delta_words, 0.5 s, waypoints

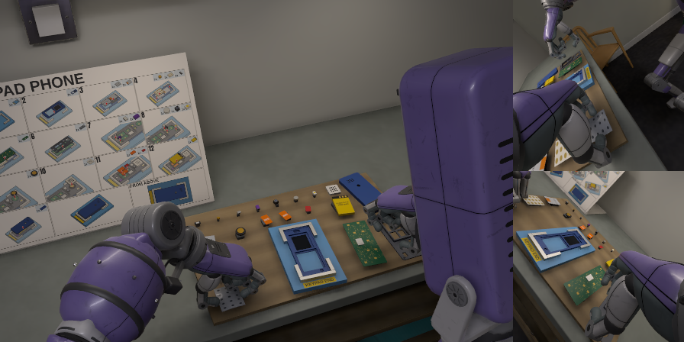R 241 716 685, 0 100 -1, -65 0 76, 26, tips 16 19 107, 16 75 108, 6 44 75, -10 40 66. L -41 752 579, 0 100 0, -94 0 -35, 22, tips 16 -21 106, 17 -71 108, 6 -44 71, -10 -40 64. Base. Camera 761, 0 63 78, 100 0 0

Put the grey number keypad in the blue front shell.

R right 0 close 1t500500500i500500500m500500500r500500500 L up 10 close 2t500499500i500502500m500500500r500500500 B500500500
